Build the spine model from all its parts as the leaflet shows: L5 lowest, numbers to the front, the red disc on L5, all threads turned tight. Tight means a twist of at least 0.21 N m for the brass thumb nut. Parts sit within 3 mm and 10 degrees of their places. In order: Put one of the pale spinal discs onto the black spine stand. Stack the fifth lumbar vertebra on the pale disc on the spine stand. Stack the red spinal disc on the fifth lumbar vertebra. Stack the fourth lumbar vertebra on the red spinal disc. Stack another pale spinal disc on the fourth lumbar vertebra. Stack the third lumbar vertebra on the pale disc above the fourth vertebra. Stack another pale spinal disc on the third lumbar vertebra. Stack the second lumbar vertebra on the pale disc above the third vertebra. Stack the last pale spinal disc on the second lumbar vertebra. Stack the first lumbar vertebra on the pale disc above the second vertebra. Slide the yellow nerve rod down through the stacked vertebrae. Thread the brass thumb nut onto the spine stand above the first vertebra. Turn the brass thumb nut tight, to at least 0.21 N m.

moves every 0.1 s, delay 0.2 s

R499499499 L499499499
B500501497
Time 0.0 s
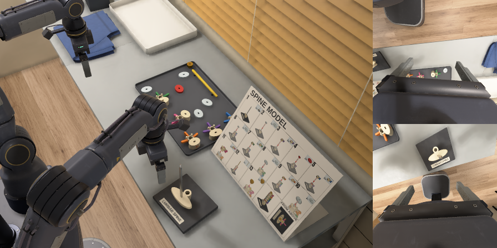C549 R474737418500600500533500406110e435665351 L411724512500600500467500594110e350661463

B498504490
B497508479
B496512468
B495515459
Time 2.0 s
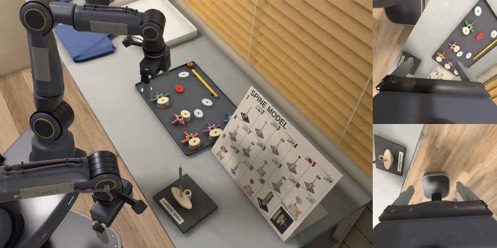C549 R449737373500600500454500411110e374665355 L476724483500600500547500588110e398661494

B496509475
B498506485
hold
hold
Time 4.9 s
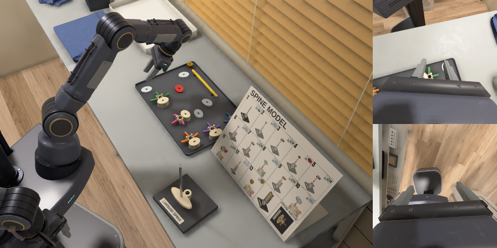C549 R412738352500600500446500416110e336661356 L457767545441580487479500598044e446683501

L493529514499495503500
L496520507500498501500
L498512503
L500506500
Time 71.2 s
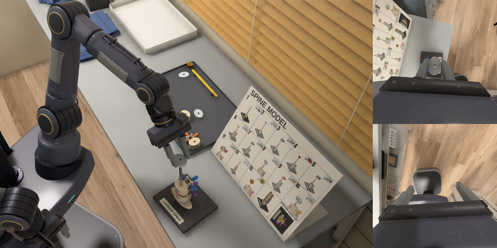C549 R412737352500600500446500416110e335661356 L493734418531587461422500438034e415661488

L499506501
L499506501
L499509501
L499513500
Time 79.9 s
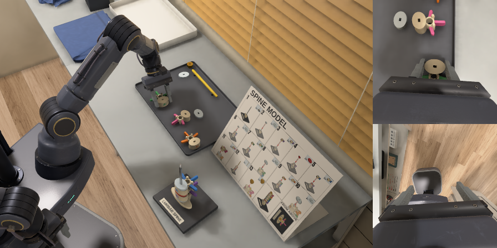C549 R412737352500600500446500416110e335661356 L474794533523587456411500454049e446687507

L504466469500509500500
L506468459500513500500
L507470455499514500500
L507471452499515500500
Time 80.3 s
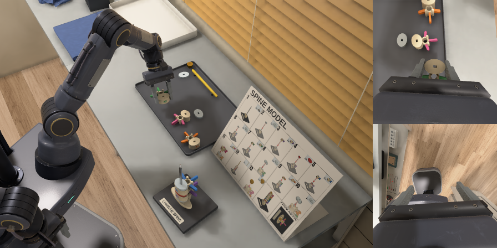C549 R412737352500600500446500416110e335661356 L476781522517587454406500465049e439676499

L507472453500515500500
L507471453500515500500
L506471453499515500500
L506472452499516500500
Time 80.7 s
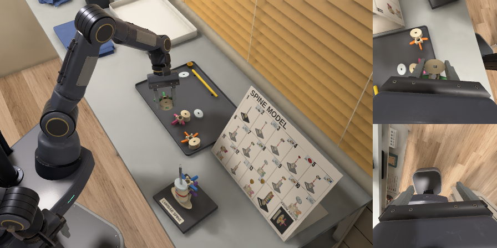C549 R412737352500600500446500416110e335661356 L479771504508587451401500484049e432669493

L507473453500516500500
L508473453500516500500
L508473452499517500500
L508474453499517500500
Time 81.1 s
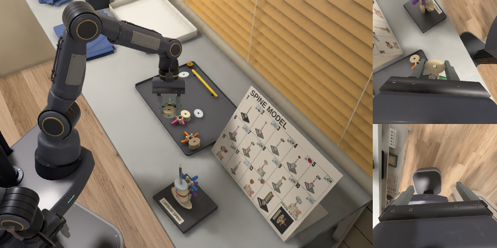C549 R412737352500600500446500416110e335661356 L482758481495587451400500510049e423664489

L508474453500517500500
L508475453500517500500
L509476453499518500500
L510477452499519500500
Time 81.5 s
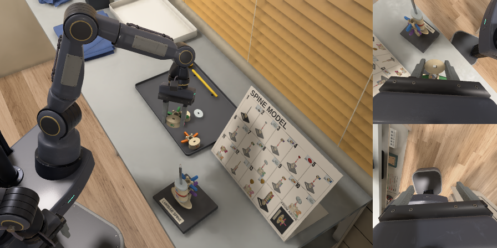C549 R412737352500600500446500416110e335661356 L486747462483587454406499534049e425664486

L511478452500519499500
L512480453500519499500
L513482453499519500500
L513486457499518500500
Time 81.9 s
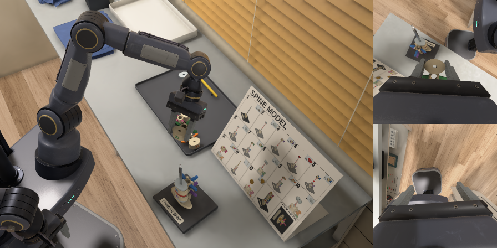C549 R412737352500600500446500416110e335661356 L491738441471587460419500559049e434667478

L511490465500516500500
L508492474500512500500
L504495484499507500500
L502497492499504500500
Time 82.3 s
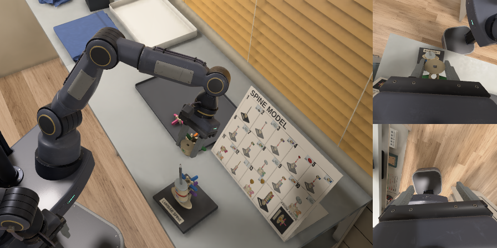C549 R412737352500600500446500416110e335661356 L496734427462587468434499575049e442672470

L500498497
L500499498
hold
L499499500
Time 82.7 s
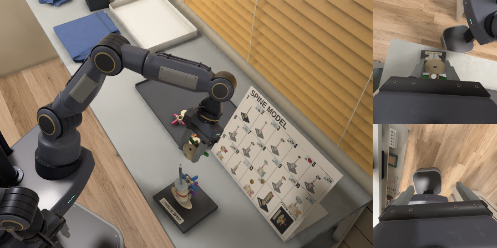C549 R411737352500600500446500416110e335661356 L497733423461587469438500579049e446674466

hold
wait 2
L495499497
L490500493
L484500489
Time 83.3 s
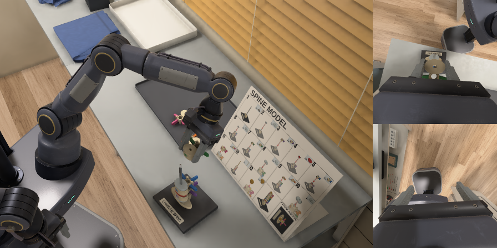C549 R412737352500600500446500416110e335661356 L497733423461586469438500578049e445674466

L482500488
L485502490
L491504494
L496505497
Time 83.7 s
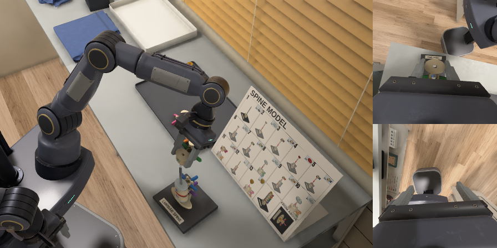C549 R411737352500600500446500416110e335661356 L490734418461587469438500578049e442671466

L498505499
L499505501
L499506501
L499509501
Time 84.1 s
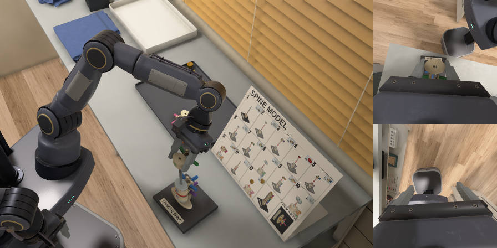C549 R412737352500600500446500416110e335661356 L489736417461586469438500578049e442671466

L499511500
L499513500
L499515500
L499521501
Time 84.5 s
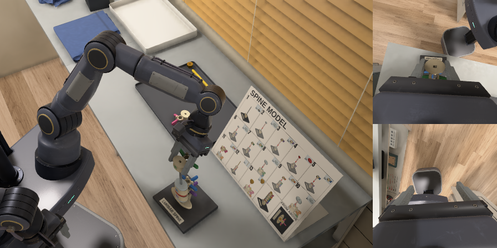C549 R412737352500600500446500416110e335661356 L490741417461587469438500579049e442672466

L499526501
L499531501
L499533501
L499529500
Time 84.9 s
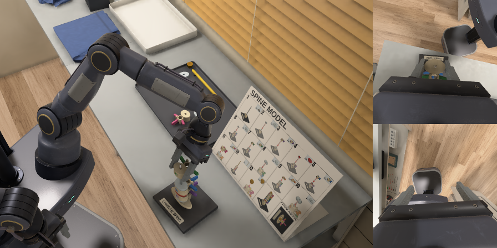C549 R412737352500600500446500416110e335661356 L490750417461586469438500578049e444673465

L499520501
L499513500
L499509500500500499516
hold
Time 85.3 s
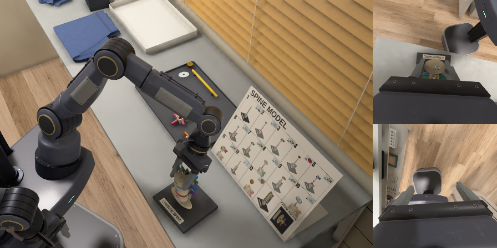C549 R412737352500600500446500416110e335661356 L490762417461586469438500578049e448676464

L499501501
hold
hold
hold
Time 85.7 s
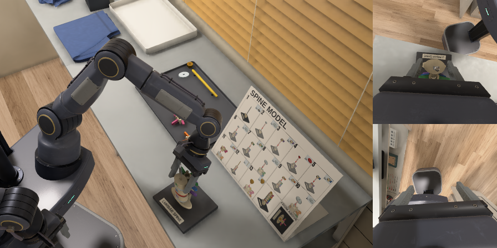C549 R411737352500600500446500416110e335661356 L490763418461587469438500578065e448676464

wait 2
L501494501
L503489504
L508480508
L511472511500499500494
L513470517500497500500
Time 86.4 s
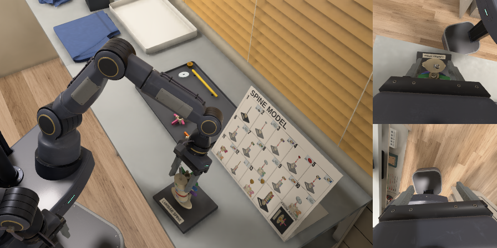C549 R412737352500600500446500416110e335661356 L491760419461587469438500579065e448676464

L511473524500493500500
L507483534500486500500
L503492542500480500500
L501501548500475501494
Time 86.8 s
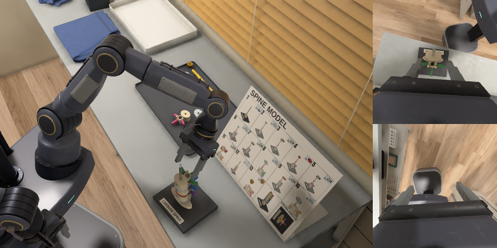C549 R412737352500600500446500416110e335661356 L496750425463587467434500575064e446675467

L500505551500473500500
L500507554500471500500
L499507554500472500500
L499508554500472500500
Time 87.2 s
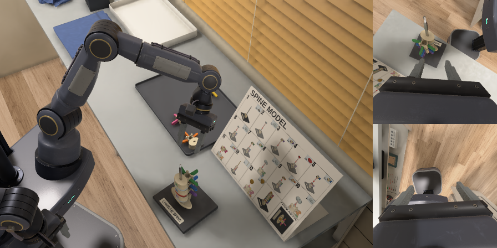C549 R412737352500600500446500416110e335661356 L497749444476587456413500549053e439670478

L500509554500472500500
L500509554501472500500
L500510555501472500500
L500511555500472500500
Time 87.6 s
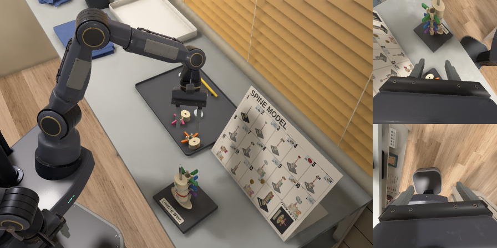C549 R412737352500600500446500416110e335661356 L498753470498586450400500504053e430667487

L500512555500473500500
L500512555501473500500
L499513556501472500500
L498513554500473499500
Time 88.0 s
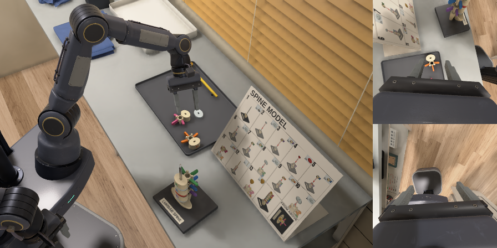C549 R412737352500600500446500416110e335661356 L498758491515586452405499469053e428667490

L498514556500473499500
L499514557501472500500
L499514557501472500500
L498514556500472500500
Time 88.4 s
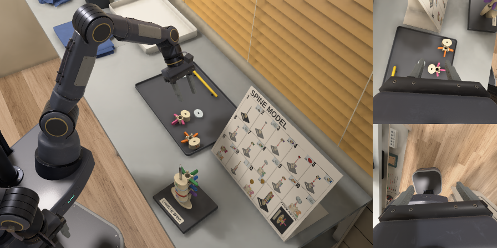C549 R412737352500600500446500416110e335661356 L498764514533586462425500434053e431669493

L498515555500473500500
L497515556501473500500
L497515556501473499500
L497516555501473499500
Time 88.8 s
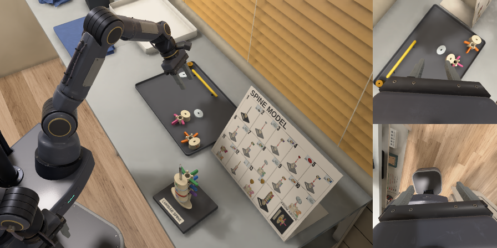C549 R412737352500600500446500416110e335661356 L498771542546587481463499407053e439676498

L497517557501472500500e520524513
L497515552500474500500e519525512
L496515549500476500500
L497518537501482500500
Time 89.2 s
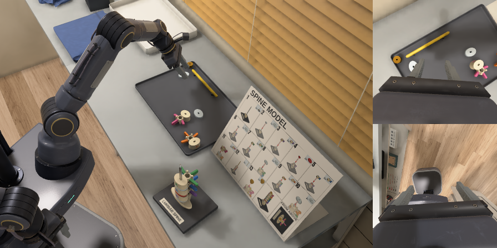C549 R412737352500600500446500416110e335661356 L497778565550587500501500400053e447686504

L498520525501488500500
L499517511501494499500
L499511503
L498506500
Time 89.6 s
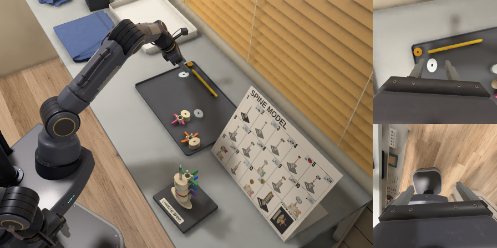C549 R412737352500600500446500416110e335661356 L497787580548587512525500403053e451694509

L499502499500500500500
hold
hold
L499499500
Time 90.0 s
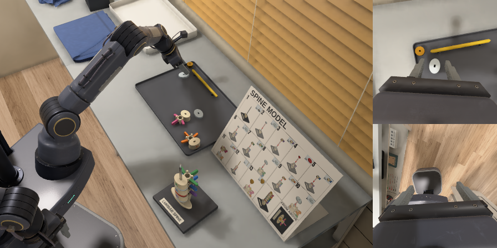C549 R412737352500600500446500416110e335661356 L496789580548587513526500403053e451695509

hold
L499500500
L499503499
L498507499500501500500
L498513499
L498516499500501500500
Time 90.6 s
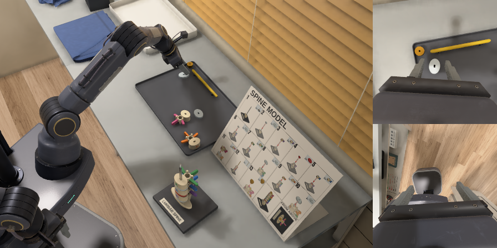C549 R412737352500600500446500416110e335661356 L496790580548587513526500403053e452696510

L499514499
L499508500
L499503500
L498501499
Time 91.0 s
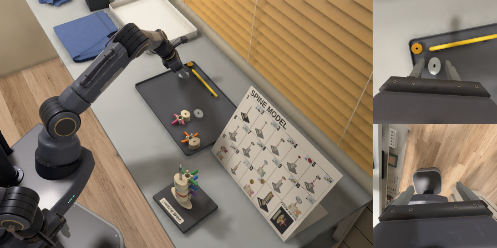C549 R412737352500600500446500416110e335661356 L496797580548587512524500403053e453699512

hold
L499500500
hold
hold
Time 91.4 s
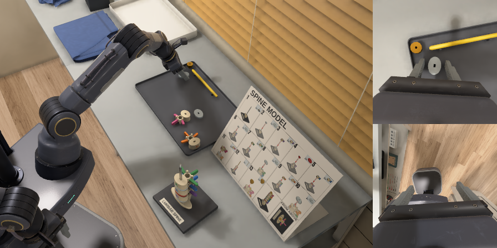C549 R412737352500600500446500416110e335661356 L496797579548587512524500403053e453699512

L499498499500500500494
hold
hold
L499499500500500499494
